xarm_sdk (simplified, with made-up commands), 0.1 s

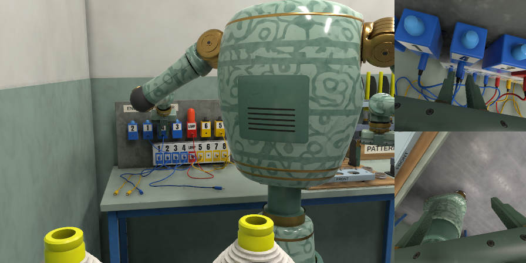R 363 -241 133, 0 0 -100, 0 -100 0, 110. L 376 656 186, 42 29 -86, 57 -82 0, 21. Base. Camera -1039 -239 470, 88 45 -17, 45 -89 -1
right.set_servo_cartesian([362.9, -241.5, 132.7, 180.0, 0.1, 0.0])
right.set_gripper_position(850)
left.set_servo_cartesian([376.0, 655.7, 185.7, -179.7, -30.5, 34.5])
left.set_gripper_position(163)
base.move(0.0, 0.0, 0.0)

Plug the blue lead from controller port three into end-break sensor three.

right.set_servo_cartesian([362.6, -241.6, 132.8, 180.0, 0.0, 0.0])
left.set_servo_cartesian([346.5, 620.1, 190.5, -179.6, -29.9, 29.6])
base.move(0.1, 0.1, 0.0)
